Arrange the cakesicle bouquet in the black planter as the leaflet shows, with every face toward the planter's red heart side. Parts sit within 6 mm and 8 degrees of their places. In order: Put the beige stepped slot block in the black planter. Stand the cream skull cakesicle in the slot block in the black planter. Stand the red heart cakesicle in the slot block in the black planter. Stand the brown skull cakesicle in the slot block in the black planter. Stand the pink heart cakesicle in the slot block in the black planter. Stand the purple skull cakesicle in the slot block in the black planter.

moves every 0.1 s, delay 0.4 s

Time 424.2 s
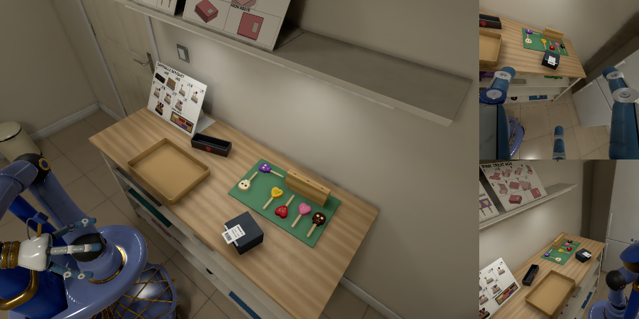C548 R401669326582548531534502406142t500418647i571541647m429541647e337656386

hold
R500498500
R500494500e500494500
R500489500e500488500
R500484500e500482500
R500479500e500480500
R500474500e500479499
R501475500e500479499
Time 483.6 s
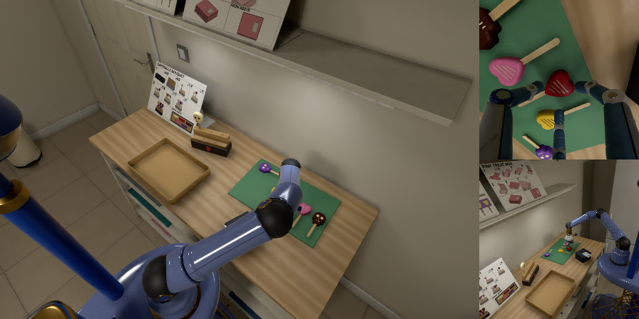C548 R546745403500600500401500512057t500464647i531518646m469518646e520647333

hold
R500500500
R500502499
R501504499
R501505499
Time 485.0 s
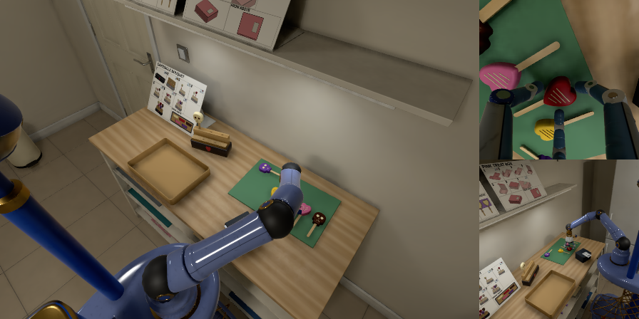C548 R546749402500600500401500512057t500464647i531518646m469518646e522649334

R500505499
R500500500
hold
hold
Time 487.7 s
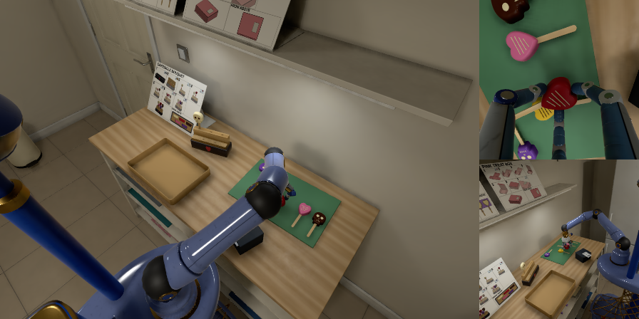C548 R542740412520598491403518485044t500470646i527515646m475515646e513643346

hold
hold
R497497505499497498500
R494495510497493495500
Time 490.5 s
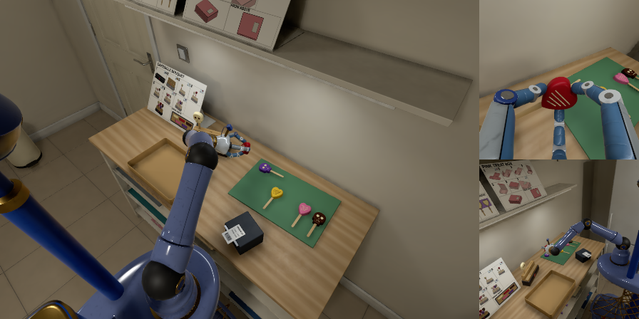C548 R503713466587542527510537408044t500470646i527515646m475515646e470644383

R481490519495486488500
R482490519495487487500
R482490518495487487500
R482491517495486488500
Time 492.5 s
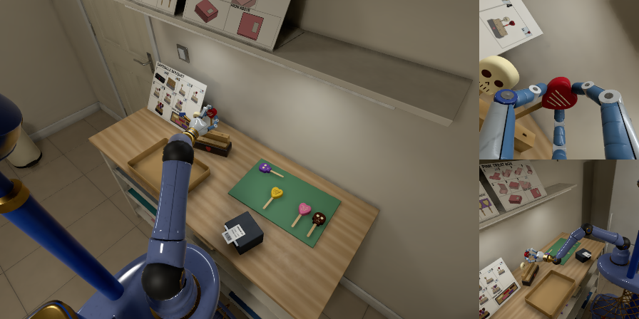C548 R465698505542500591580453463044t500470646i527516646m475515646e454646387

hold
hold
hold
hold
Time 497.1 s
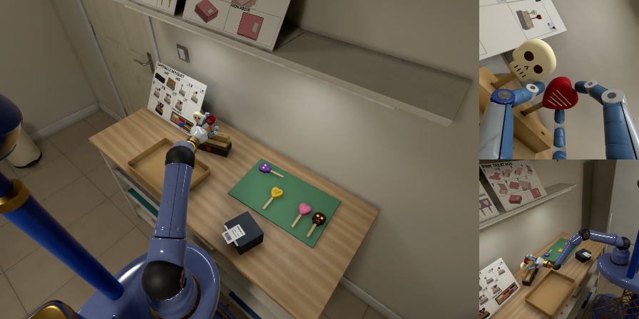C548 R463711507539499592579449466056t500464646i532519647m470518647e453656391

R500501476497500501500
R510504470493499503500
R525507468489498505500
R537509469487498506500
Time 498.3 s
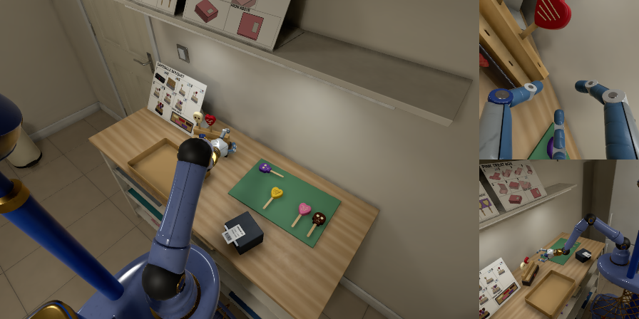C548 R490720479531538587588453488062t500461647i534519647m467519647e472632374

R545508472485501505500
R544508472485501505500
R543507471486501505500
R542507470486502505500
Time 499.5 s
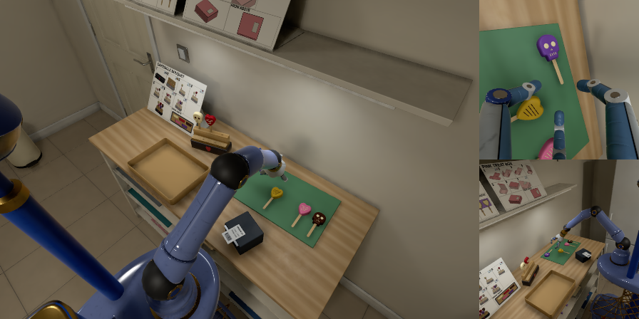C548 R546732438520587544597475506064t500460646i535520647m466520647e495630356

R537507463489506506500
R536507462489507506500
R534508462489507506500
R534508461489508506500
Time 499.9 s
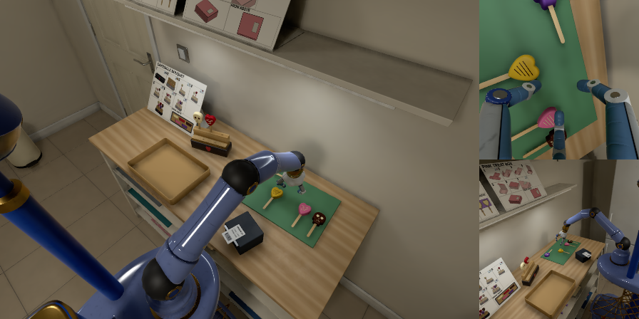C548 R563735421515596526599484502064t500460646i535520647m466520647e502636356

R531510463491508506500
R525511468493507506500
R517512477495505505500
R508513488497502502500
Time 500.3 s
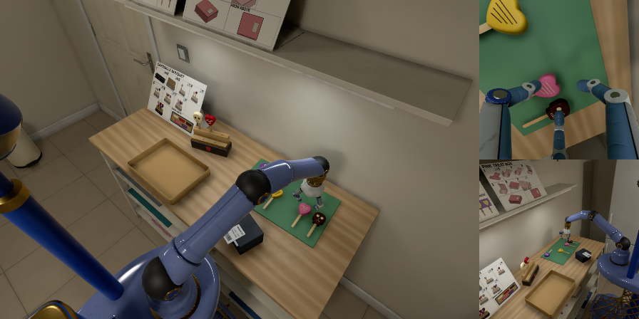C548 R578739403507599509600494493064t500460646i535520647m466520647e511647355

R503510496498501500500
hold
R500500500500500500500
hold
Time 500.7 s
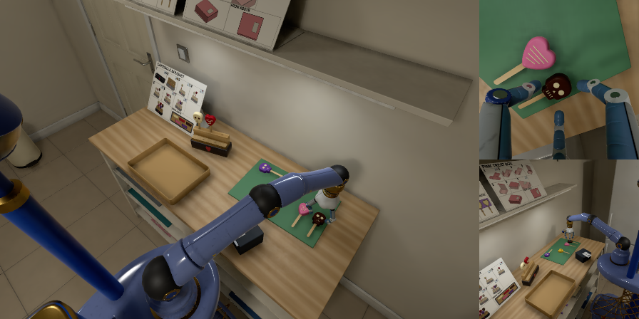C548 R585744393500600501599500486064t500460646i535520647m466520647e517659353

hold
hold
R499501501
R498502502
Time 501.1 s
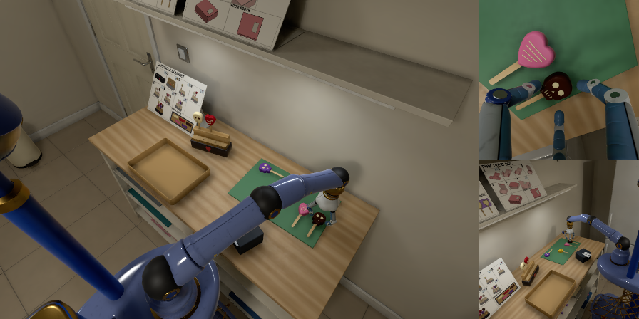C548 R585745393500600500599500486064t500460646i535520647m466520647e517660353

R498504502500499500500
R498505501
R499505500
R500505500
R500505500
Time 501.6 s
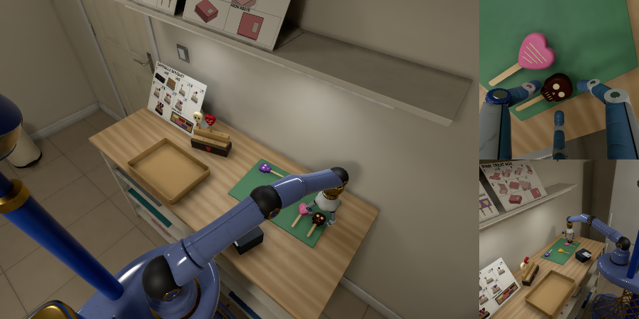C548 R585746393500600500599500486064t500460646i535520647m466520647e517660354

R500506500
R500506500
R500505500
R500505500
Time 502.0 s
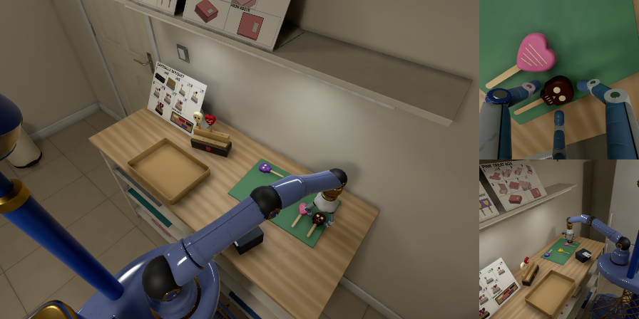C548 R585748393500600500599500487064t500460646i535520647m466520647e517661354

R500505500
R500505500
R500505500
R500499500
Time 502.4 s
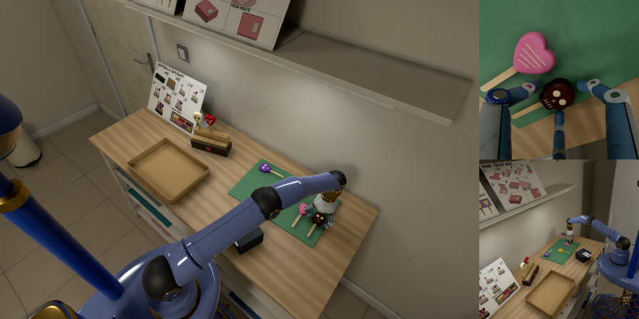C548 R585751393500600500599500487064t500460646i535520647m466520647e518662354

hold
R500500500
hold
hold
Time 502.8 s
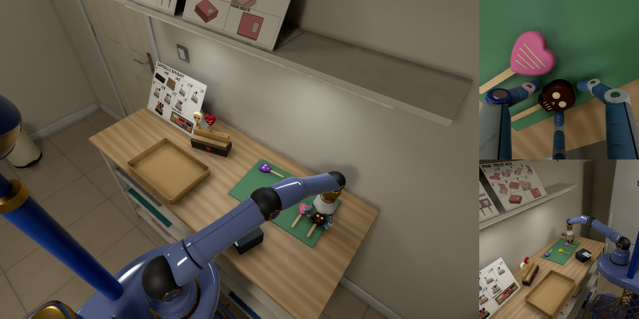C548 R585752393500600500599500487064t500460646i535520647m466520646e518663354

hold
Rt500505500i495497500m504497500
Rt500510500i491495500m508495500
Rt500503499i495497499m505497499
Rt500507498i490494497m510494497
Rt500510497i487493495m514492495
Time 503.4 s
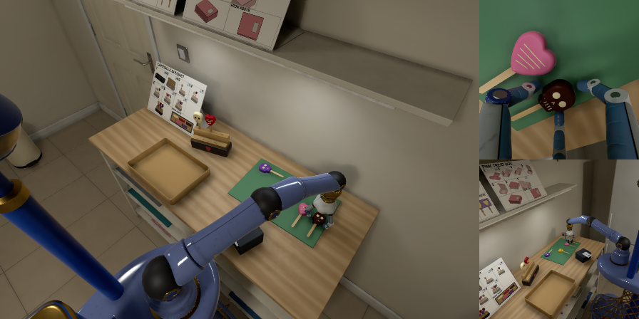C548 R585752393500600500599500487063t500461647i534520647m466520647e518663354

Rt500511497
hold
hold
R499489501i488493496m512492496
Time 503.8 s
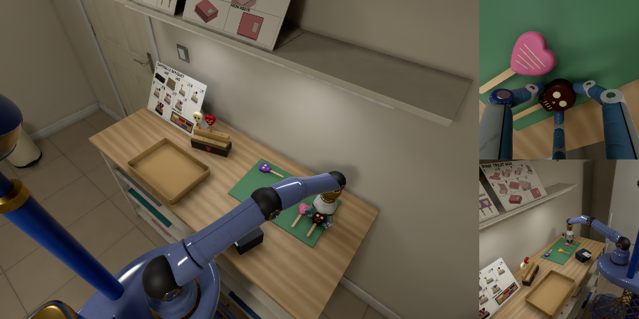C548 R585752393500600500599500487051t500466646i529516646m471517646e518663354

R496479503501499499500
R488472511504497496500
R479470519506495493500
R471471527508494492500
R468474532509494493500
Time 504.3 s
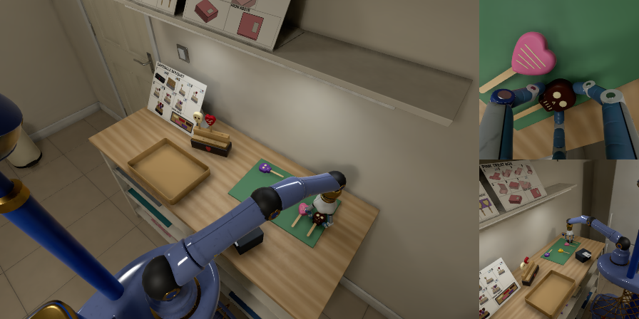C548 R584749394500600500599500487050t500467646i528516646m471517646e517659354

R467477535509494493500
R466480536509494493500
R465481536510495494500
R465483536510495494500
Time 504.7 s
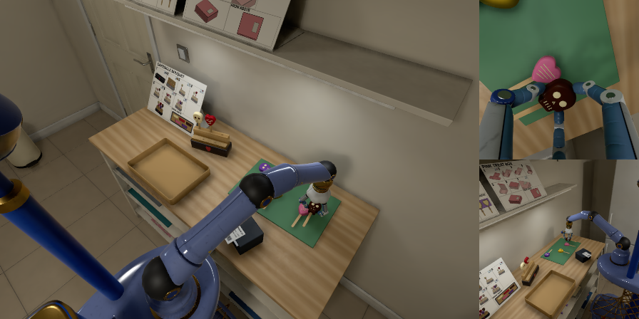C548 R575737404510599511599490494050t500467646i528516646m471517646e506640354

R465484537510495494500
R464484537511495495500
R465485536511496495500
R465486536511496495500
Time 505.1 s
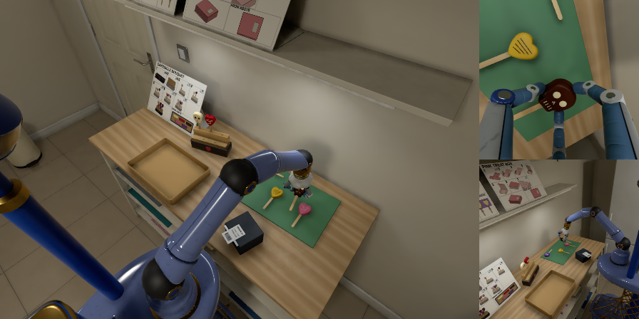C548 R561728420519595526598480500050t500467646i528516646m471517646e495629354

R464486537512496495500
R464486536513496495500
R465487535513496495500
R465487534512497495500
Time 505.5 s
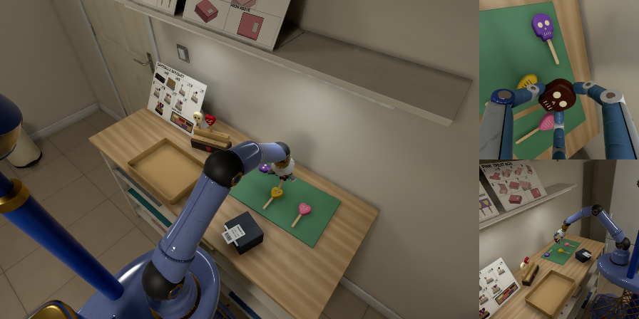C548 R546721437525587542596472503050t500467646i528516646m471516646e486623356

R465488533512497495500
R466489532513497495500
R468489531513498496500
R468489530513498496500
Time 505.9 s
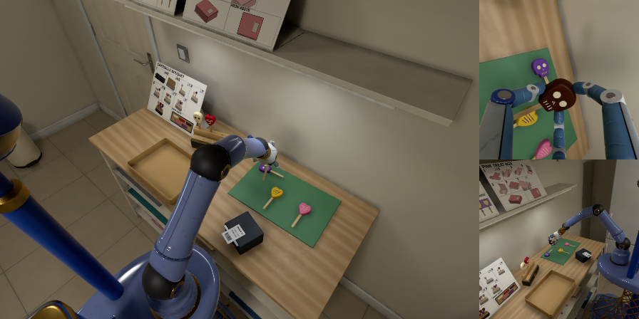C548 R530715453528576558593464502050t500467646i528516646m471516646e479621358

R468489529514498496500
R469490528514499496500i489493496
R471491526513499496500
R471491525513499496500e482509516
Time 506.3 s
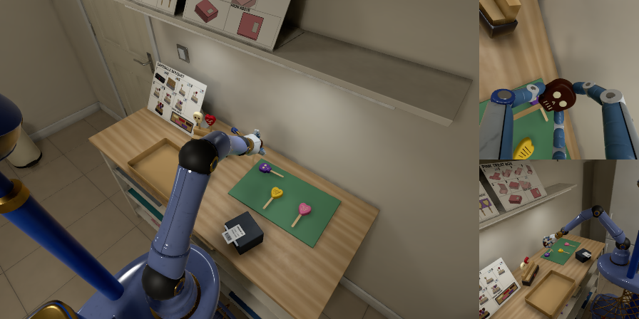C548 R516710468531562572590457498050t500467646i528516646m471516646e471621363

R471491524514500496500e481511516
R472492523514500496500
R474492522513500496500
R475493521513501496500
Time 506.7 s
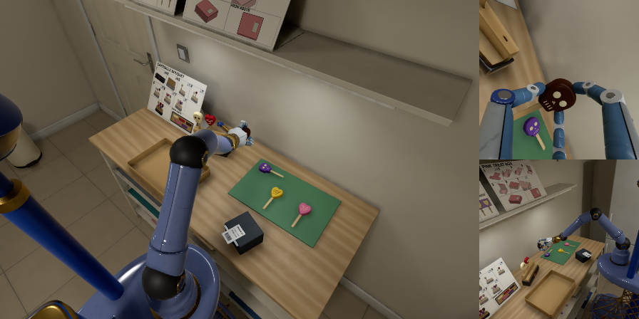C548 R503705481533545583588453491050t500467646i528516646m471516646e465625369

R475494520513501496500
R476495518513501496500
R479497516512501496500
R482499514511501496500
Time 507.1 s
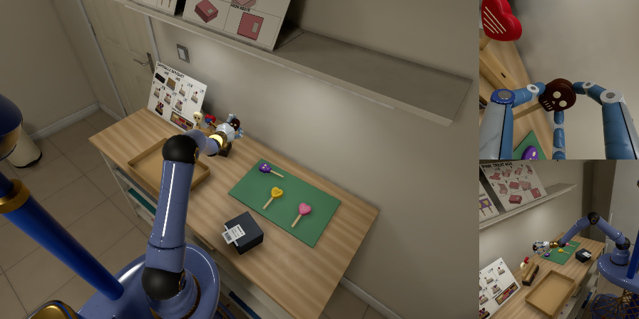C548 R491701491535525590585451481050t500467646i528516646m471516646e458631376

R488503509508501498500
R494506504505501499500
R497504501
R499502500
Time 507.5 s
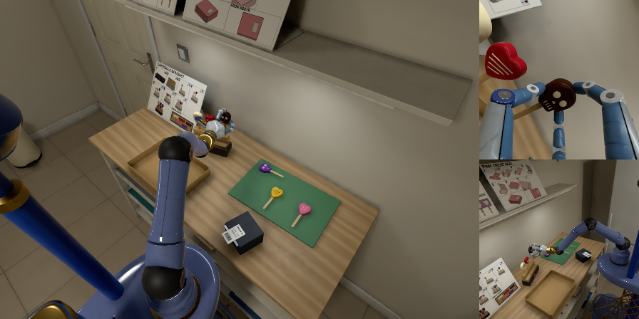C548 R481699499537507593582450471050t500467646i528516646m471516646e453639383

hold
hold
Ri490492496
hold
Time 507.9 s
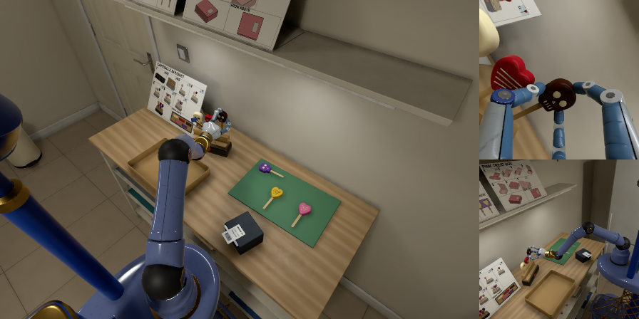C548 R479700501538500592580451467050t500467646i528516646m471516646e452642385

hold
R500500500500499499500
R500501500
R500503499501499498500
R499504499
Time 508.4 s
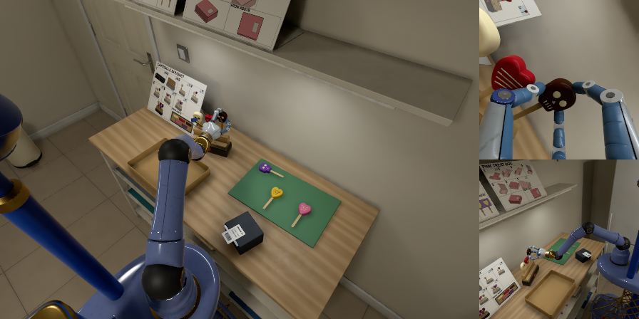C548 R479700501538500592580451467050t500467646i529515646m471516646e452642385

R499505500
R500505500
R500505499
R500505499
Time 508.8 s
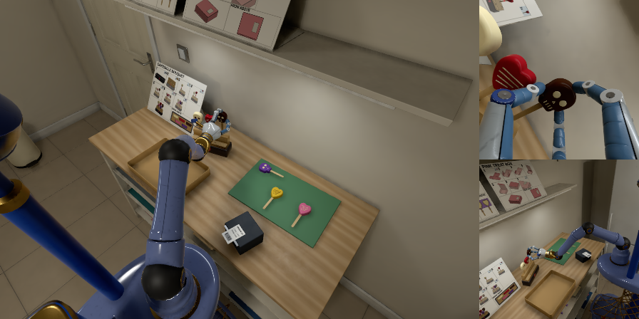C548 R479701501537499593580449468050t500467646i529515646m471516646e452644386

R500505500
R500505500i489494496m512492496
R500505500
R500505500
